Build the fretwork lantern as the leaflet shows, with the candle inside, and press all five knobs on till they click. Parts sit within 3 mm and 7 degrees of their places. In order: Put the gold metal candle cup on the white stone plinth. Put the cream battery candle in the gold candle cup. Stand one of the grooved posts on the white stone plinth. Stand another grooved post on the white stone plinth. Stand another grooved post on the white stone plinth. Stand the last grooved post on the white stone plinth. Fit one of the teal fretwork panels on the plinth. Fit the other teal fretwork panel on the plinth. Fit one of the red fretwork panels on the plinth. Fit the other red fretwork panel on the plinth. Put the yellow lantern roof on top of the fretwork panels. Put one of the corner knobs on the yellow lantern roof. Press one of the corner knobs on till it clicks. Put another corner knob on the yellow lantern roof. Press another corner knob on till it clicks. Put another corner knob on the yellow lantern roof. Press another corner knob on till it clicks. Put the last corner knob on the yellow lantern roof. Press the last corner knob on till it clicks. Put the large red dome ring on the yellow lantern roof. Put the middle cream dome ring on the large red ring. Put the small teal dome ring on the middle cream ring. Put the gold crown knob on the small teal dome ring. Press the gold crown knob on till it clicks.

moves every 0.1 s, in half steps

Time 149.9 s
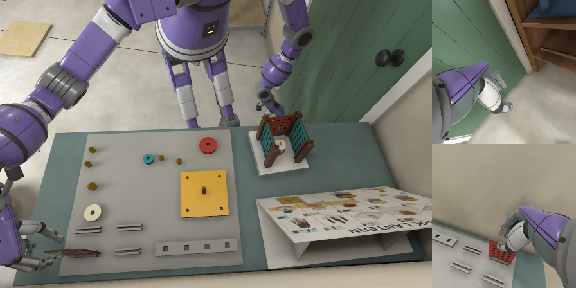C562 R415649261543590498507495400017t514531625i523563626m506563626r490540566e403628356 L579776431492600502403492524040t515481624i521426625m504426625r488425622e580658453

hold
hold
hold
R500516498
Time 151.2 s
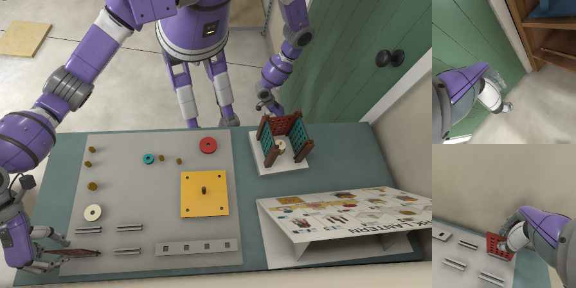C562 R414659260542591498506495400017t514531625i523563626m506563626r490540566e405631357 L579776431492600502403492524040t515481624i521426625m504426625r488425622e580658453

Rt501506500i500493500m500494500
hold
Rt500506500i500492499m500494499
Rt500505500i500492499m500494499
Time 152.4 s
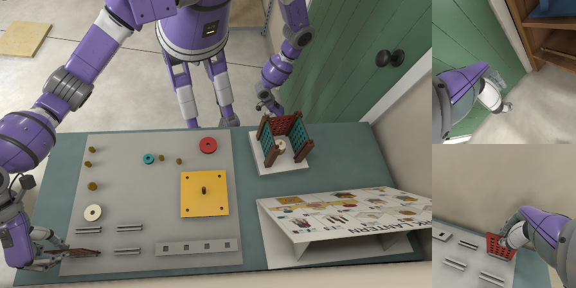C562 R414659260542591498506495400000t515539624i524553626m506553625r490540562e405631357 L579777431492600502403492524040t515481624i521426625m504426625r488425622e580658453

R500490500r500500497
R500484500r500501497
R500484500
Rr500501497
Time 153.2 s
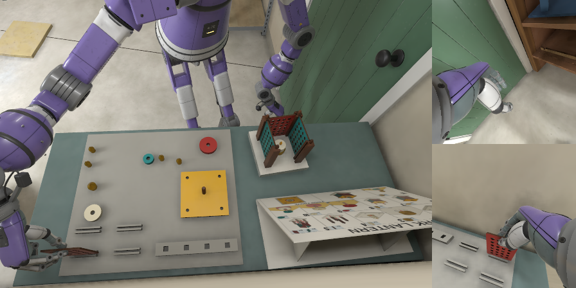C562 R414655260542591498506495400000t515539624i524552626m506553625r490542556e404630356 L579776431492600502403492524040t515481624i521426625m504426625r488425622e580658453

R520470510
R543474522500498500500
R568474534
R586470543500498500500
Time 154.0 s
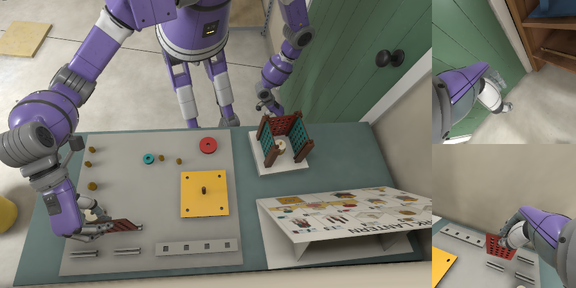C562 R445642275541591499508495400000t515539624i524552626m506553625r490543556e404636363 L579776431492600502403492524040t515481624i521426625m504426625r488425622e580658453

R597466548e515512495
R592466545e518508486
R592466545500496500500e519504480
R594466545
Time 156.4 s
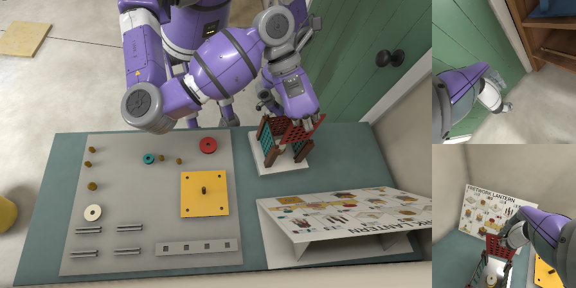C562 R556621329542591504517496402000t515539624i524552626m506553625r490543556e467610326 L578777431492600502403492524040t515481624i521426625m504426625r488425622e580658453

R504526501
R500514500
hold
hold
R500500500
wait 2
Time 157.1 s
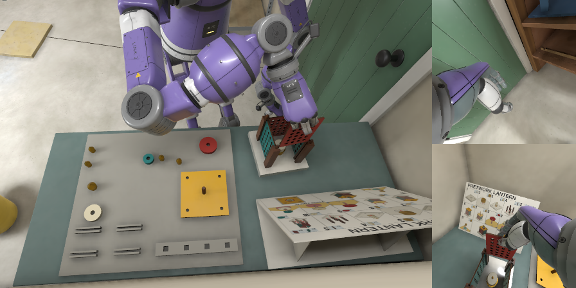C562 R556624329543590504517496402000t515539624i524552626m506553625r490543556e467612326 L579776431492600502403492524040t515481624i521426625m504426625r488425622e580658453

R502502498500506500500
R504504497500512500500
R504506497500510500500t504520492i497488495m500491495r500501500
R502506498
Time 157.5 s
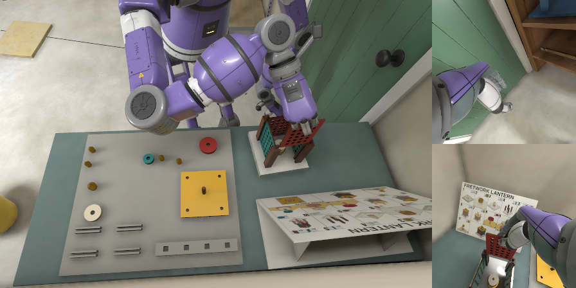C562 R556625329543590501512496401000t515539624i524552626m506553625r490543556e469612327 L579777431492600502403492524040t515481624i521426625m504426625r488425622e580658453

R500506498
R500506500
R500508500
R500510500
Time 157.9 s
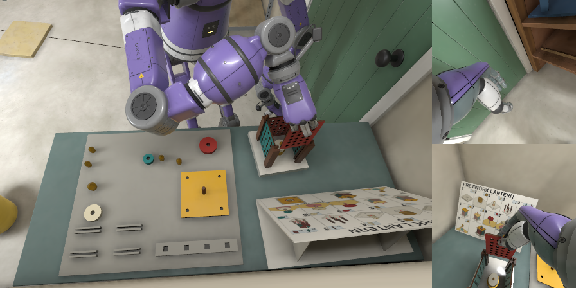C562 R556626329543590501512496401000t515539624i525552626m507553625r490544556e468613327 L579777431492600502403492524040t515481624i521426625m504426625r488425622e580658453

R500510500
R500508500
hold
R500502500
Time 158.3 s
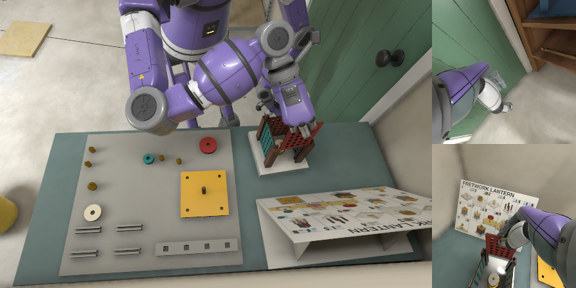C562 R557628329543590501512496401000t515539624i525552626m507553625r490544556e468614327 L579777431492600502403492524040t515481624i521426625m504426625r488425622e580658453

hold
hold
R498514500500502500500
R498528500
R500542500500502502500
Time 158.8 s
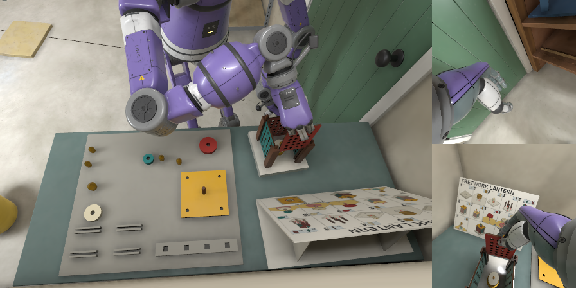C562 R556631329543590501511496401000t515539624i525552626m507553625r490544556e467616328 L579777431492600502403492524040t515481624i521426625m504426625r488425622e580658453

R500552500500502502500e491520506
R500560500
R498562498500502500500
R498560500500502502500
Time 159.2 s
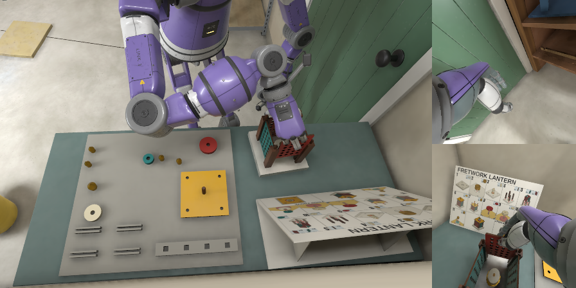C562 R556644329542591501509496400000t515539624i525552626m507553625r490544556e465621329 L578776431492600502403492524040t515481624i521426625m504426625r488425622e580658453

R498554500500502502500
R500544500
R500538498e491512506
R500528500e493506503
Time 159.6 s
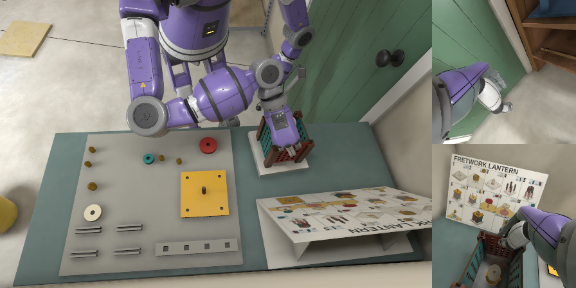C562 R556653329541591500509497400000t515539624i525552626m507553625r490544556e463626331 L579776431492600502403492524040t515481624i521426625m504426625r488425622e580658453

R500520500
R500510500
R500504500
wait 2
Rt502510497i498494498m499495498
Rt500499500i500499500m500499500
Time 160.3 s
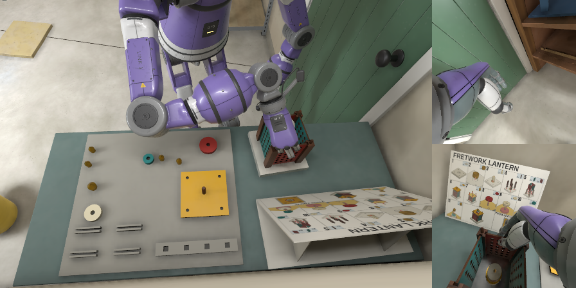C562 R556655329541591500509497400000t515539624i525552626m507553625r490544556e463627332 L579777431492600502403492524040t515481624i521426625m504426625r488425622e580658453

Ri500501500m500501500
Rt500499500i500502500m500502500
Rt500499500i500503500m500503500
Rt500498500i500503500m500503500
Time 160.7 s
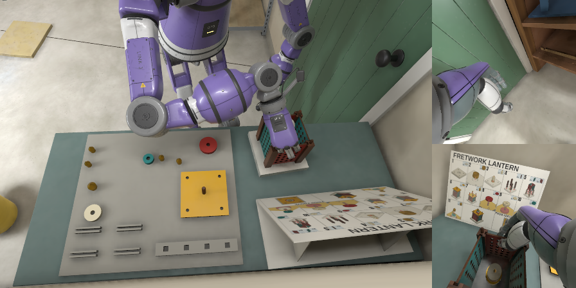C562 R556655329541591500509497400004t515536625i525554626m507556625r490544556e463627332 L579777431492600502403492524040t515481624i521426625m504426625r488425622e580658453

Rt500493500i500510500m500508500r500498504
Rt500493500i499511500m500509500r500497506
Rr500497507
Ri499503500r500499505
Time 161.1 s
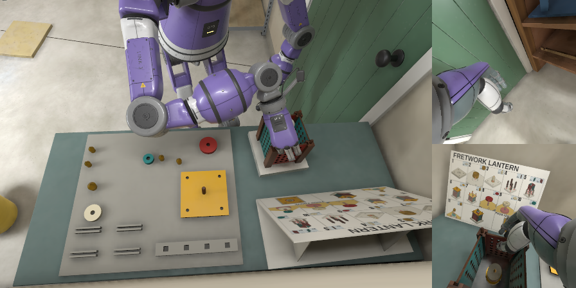C562 R556655329541591500509497400021t515529625i524565626m507565625r490540562e463627332 L579777431492600502403492524040t515481624i521426625m504426625r488425622e580658453

Rr500500504
hold
hold
hold
R500486500
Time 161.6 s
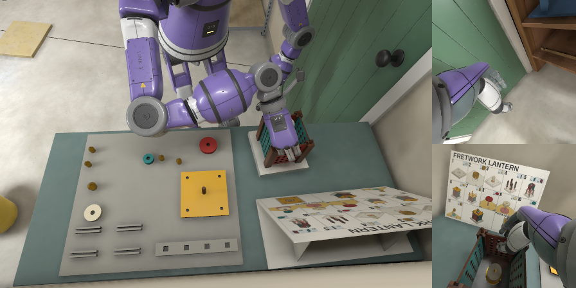C562 R556655329541591500509497400022t515529625i524565626m507565625r490540566e463627332 L579777431492600502403492524040t515481624i521426625m504426625r488425622e580658453

R500460500
R493438497498494500500
R480430492494484503500e481458477
R462444483491474508500e451456477
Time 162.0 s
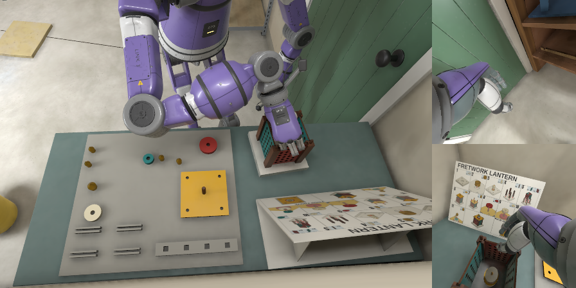C562 R554644328540591501514495401022t515528625i524565626m507565625r490540566e462621329 L579777431492600502403492524040t515481624i521426625m504426625r488425622e580658453

R444470476489466508500e420466485
R432492473489464508500e397474495
R427506471489464508500e391478505
R427510469489464508500
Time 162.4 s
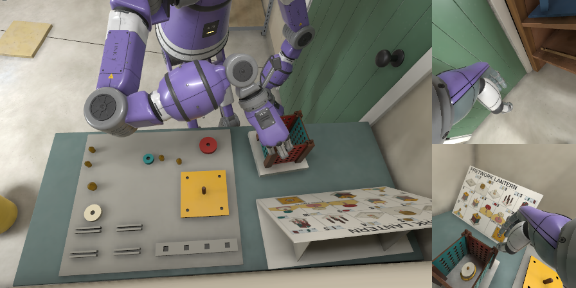C562 R541641323534594502538488408022t515528625i524565626m507565625r490540566e443615328 L579776431492600502403492524040t515481624i521426625m504426625r488425622e580658453

R429516471489464508500
R429518471487464509500
R429522471488464511500
R429524471490464510500
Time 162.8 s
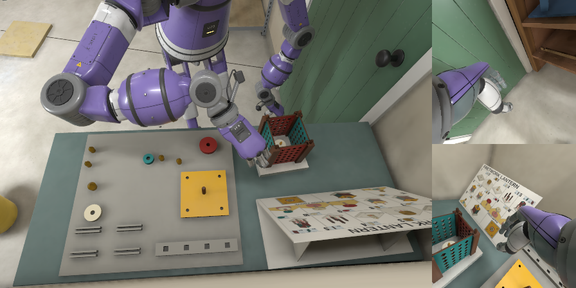C562 R526645317527596502561484422022t515528625i524565626m507565625r490540566e422611333 L579777431492600502403492524040t515481624i521426625m504426625r488425622e580658453

R429526471490462510500
R432528473489462508500
R433530472489464508500
R433532472487464509500
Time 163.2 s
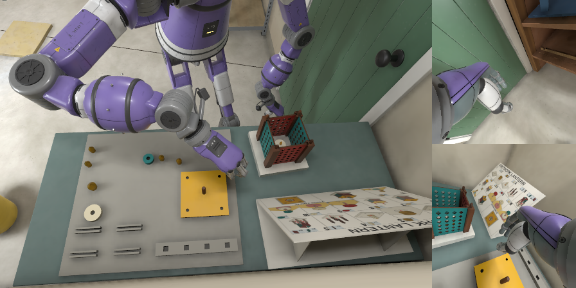C562 R512650311520598501580484443022t515528625i524565626m507565625r490540566e408606340 L579776431492600502403492524040t515481624i521426625m504426625r488425622e580658453

R433534472488464511500
R438538475489464508500
R447538480489468508500
R458540484491476506500
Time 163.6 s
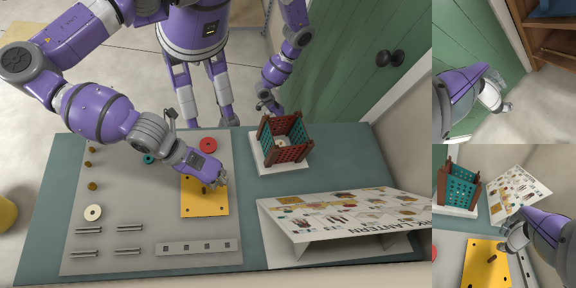C562 R498658306515599497593485466022t515528625i524565626m507565625r490540566e402603345 L579776431492600502403492524040t515481624i521426625m504426625r488425622e580658453

R471540487495486505500
R484532493498494502500
Re502496498
hold
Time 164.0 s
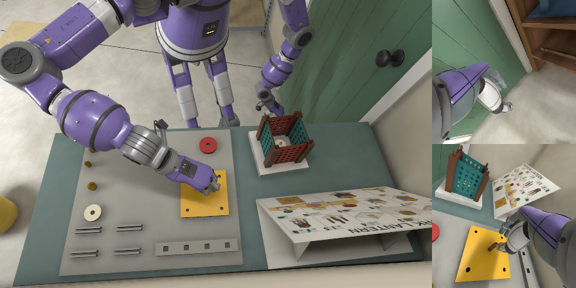C562 R494664304513599496595486472022t515528625i524565626m507565625r490540566e401603346 L579776431492600502403492524040t515481624i521426625m504426625r488425622e580658453

R500498500
hold
hold
R500518500
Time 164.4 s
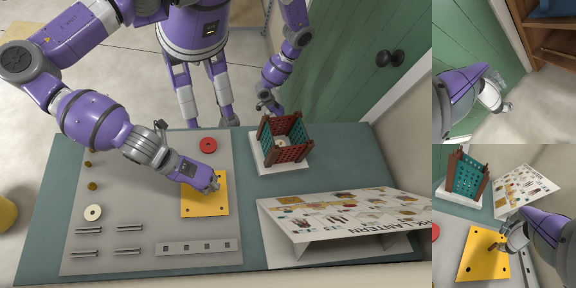C562 R494664304513599496595486472022t515528625i524565626m507565625r490540566e401603346 L579776431492600502403492524040t515481624i521426625m504426625r488425622e580658453

R500534500500498500500
R500544500
R500544498
R500536500
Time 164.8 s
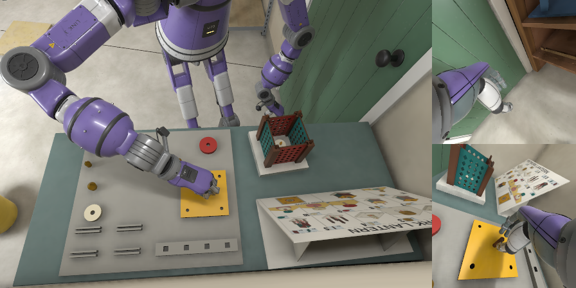C562 R494673304513599496595486473022t515528625i524565626m507565625r490540566e403606345 L579777431492600502403492524040t515481624i521426625m504426625r488425622e580658453

R500526500
R500514500
hold
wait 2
Rt500507500i500494500m500495500
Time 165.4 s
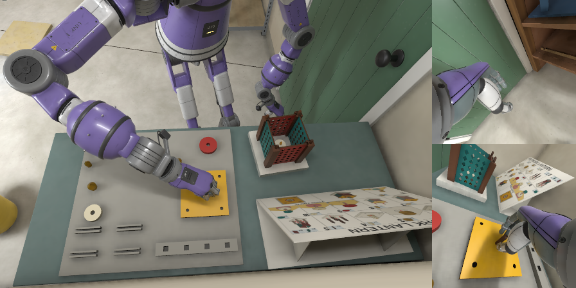C562 R494676304513599496595486473022t515528625i524565626m507565625r490540566e403607345 L579776431492600502403492524040t515481624i521426625m504426625r488425622e580658453

hold
Rt500507500i500493500m500495500
Rt500506500i500493500m500495500
Rt500501499i500493499m500495500
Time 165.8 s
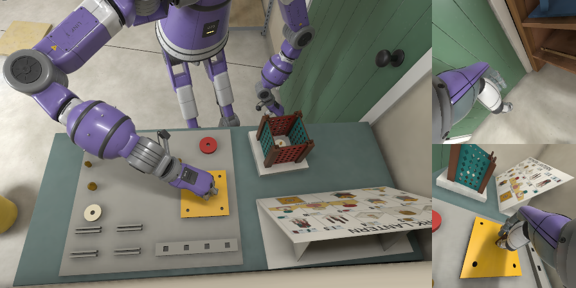C562 R494676304513599496595486473008t515536625i524557626m507559626r490540566e403607345 L579776431492600502403492524040t515481624i521426625m504426625r488425622e580658453

Ri500493499m500494500
R500496500t500506498i499497499m499498499
R500492500t501514497i499497499m499498498r500500498
R500480500t502519495i499496498m499497497r500500497
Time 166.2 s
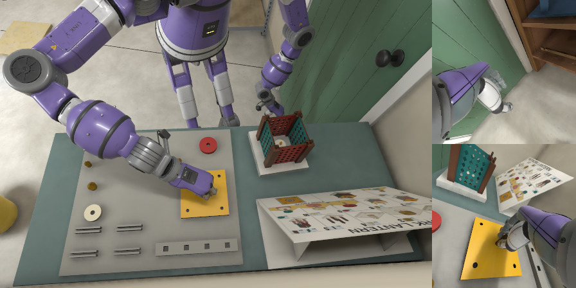C562 R494675304513599496595486473004t515537625i524554626m506557626r490540565e403607345 L579777431492600502403492524040t515481624i521426625m504426625r488425622e580658453

R500468500t502515495i499494498m500494497r500500497
R500468500i498493497m500491496r500500497
R500482500t501511496r500500497
Rr500500497
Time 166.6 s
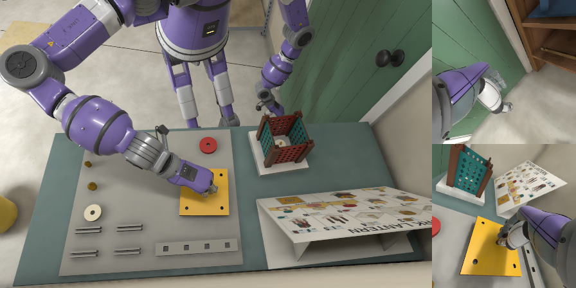C562 R494670304513599496595486473001t515540624i524553625m506558626r490540561e402605345 L579776431492600502403492524040t515481624i521426625m504426625r488425622e580658453

hold
Rt501512496r500501497
R503486504
R508464511500498500500
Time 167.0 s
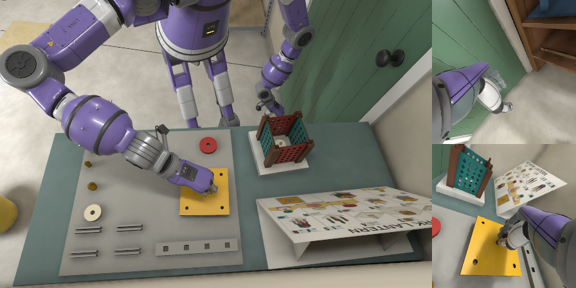C562 R494669304513599496595486473001t515539624i524553625m506558626r490541557e402605345 L579777431492600502403492524040t515481624i521426625m504426625r488425622e580658453

R516440521r500501499
R530424537500496500500
R544418549500494500500
R555420554500492500500
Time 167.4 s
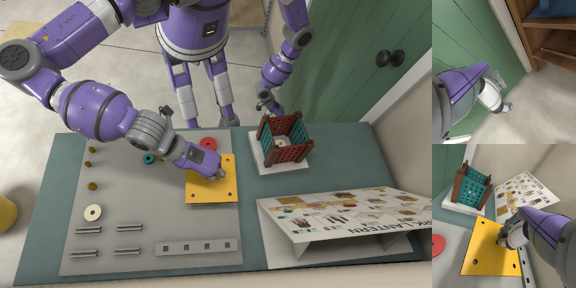C562 R500655311513599496596486475001t515539624i524553625m506558626r490542557e402602345 L579776431492600502403492524040t515481624i521426625m504426625r488425622e580658453

R562428557500494500500e529488472
R566436558500494500500e538490466
R573440559502494500500e551494460
R578446558502492498500e565498455
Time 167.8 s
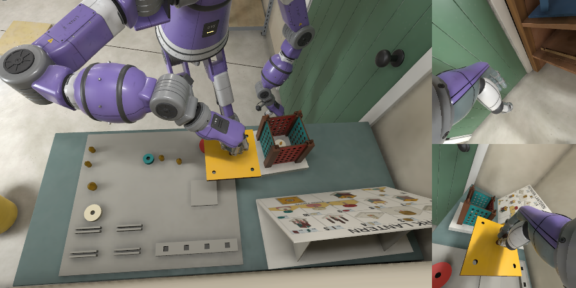C562 R514641323513599497597486480001t515539624i524553625m506558626r490542557e410600338 L579776431492600502403492524040t515481624i521426625m504426625r488425622e580658453

R584454555500492498500i499496499r500501499
R588460554500494500500
R591470550500494500500
R597480548500494498500
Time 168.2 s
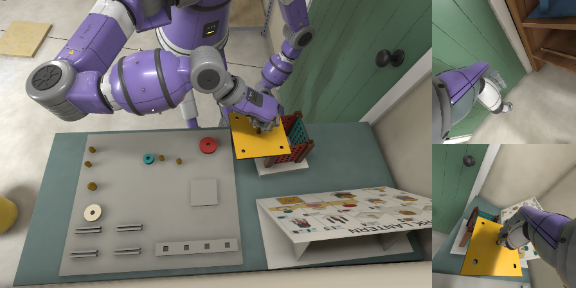C562 R532632334514599497598486485001t515539624i524553626m506558626r490543556e428600328 L579776431492600502403492524040t515481624i521426625m504426625r488425622e580658453

R593494541500494498500
R590506535500494500500e600504481
R570518523500496500500e576506491
R545524514
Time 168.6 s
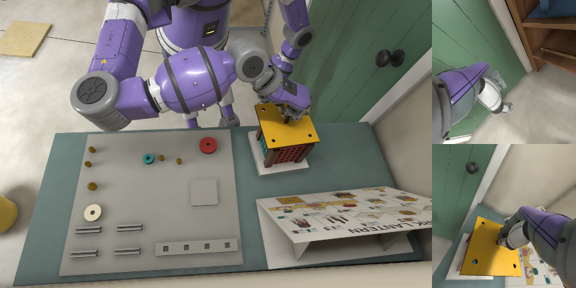C562 R550633341514599498598486488001t515539624i524553626m506558626r490543556e448601324 L579776431492600502403492524040t515481624i521426625m504426625r488425622e580658453

R522524506
R509516502
R504506501i498495498m499490495
hold
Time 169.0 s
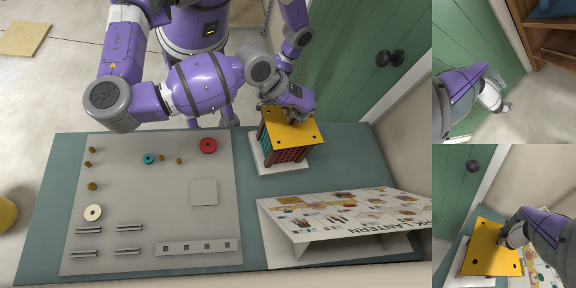C562 R553637342514599498598486488001t515539624i524553626m506558626r490543556e451604324 L579777431492600502403492524040t515481624i521426625m504426625r488425622e580658453

hold
hold
R500502500500498500500
R500504500502494502500
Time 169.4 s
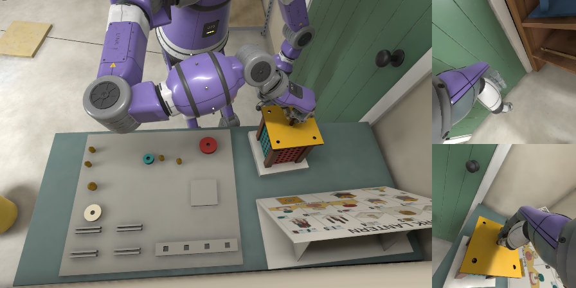C562 R553637342514599498598485489001t515539624i524553625m505558625r490543556e451604324 L579776431492600502403492524040t515481624i521426625m504426625r488425622e580658453

R500506498505492503500
R500506498
R500504500
R500506500
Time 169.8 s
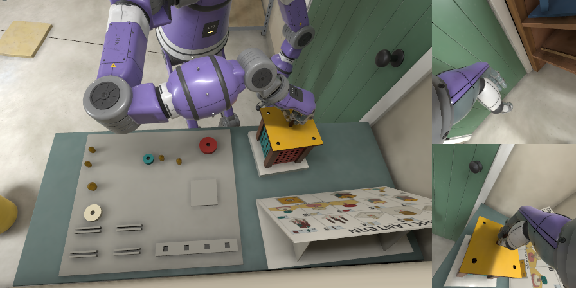C562 R553638342513599501599487492001t515539624i524553625m505558625r490543556e451604324 L579777431492600502403492524040t515481624i521426625m504426625r488425622e580658453

R500504500
R500506500
R500506500
R500508500
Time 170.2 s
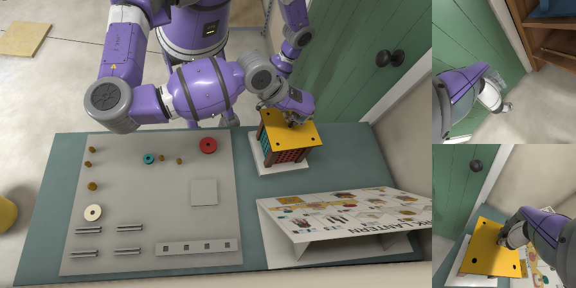C562 R553640342513599501599487492001t515539624i524553625m505558625r490543556e451605324 L579777431492600502403492524040t515481624i521426625m504426625r488425622e580658453

R500510500
R500510500
R500510500
R500510500
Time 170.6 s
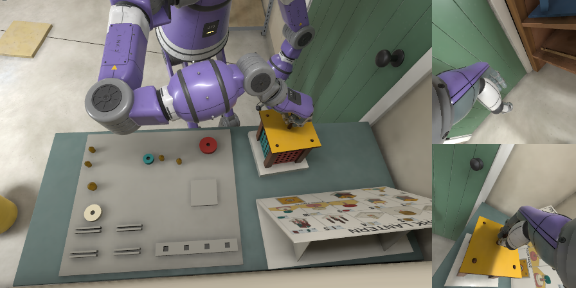C562 R553642342513599500599487492001t515539624i524553625m505558625r490543556e451606324 L579777431492600502403492524040t515481624i521426625m504426625r488425622e580658453

R500508500
R500504500t500512496
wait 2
Rt500506498i499498499m500495498
Rt501500500i500501500m500499500
Rt500499500m500501500
Rt500499500i500501500m500502500
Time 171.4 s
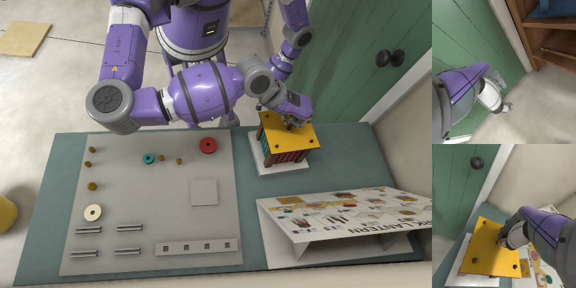C562 R553643342513599500599487492004t515538625i524554626m505559626r490543556e451607325 L579777431492600502403492524040t515481624i521426625m504426625r488425622e580658453

Rt500498500i500502500m500502500
Rt500497500i500503500m500502500
Rt500492500i500512500m500508499r500498504
Rt500492499i500514499m501509499r500497506
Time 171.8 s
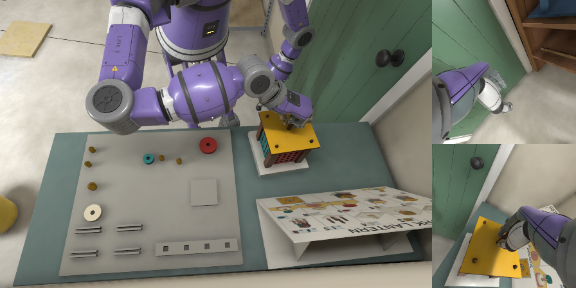C562 R553643342513599500599487492012t515534625i524559626m505563625r490543557e451607325 L579777431492600502403492524040t515481624i521426625m504426625r488425622e580658453

Rt500494500i500508500m501505500r500497507
Ri500501500m501500500r500499506
Rm500497500
Rm500498500
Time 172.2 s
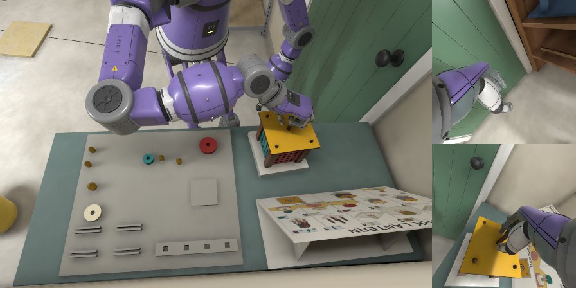C562 R553643342513599500599487492024t515528625i524566625m506567625r490540565e451607325 L579777431492600502403492524040t515481624i521426625m504426625r488425622e580658453

Rr500500501
Rr500500501
hold
Re501516504
Re506548511
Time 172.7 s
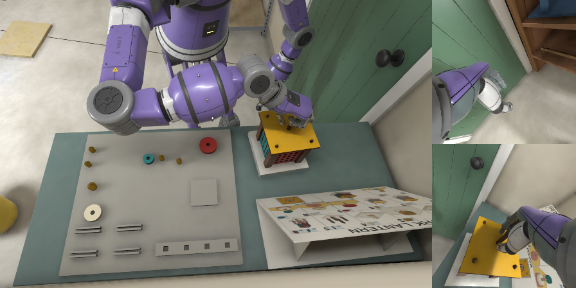C562 R553643342513599500599487492023t515528625i524566625m506566625r490540566e451608325 L579776431492600502403492524040t515481624i521426625m504426625r488425622e580658453

Re512576520
Re518586529
Re523586536
Re528582541
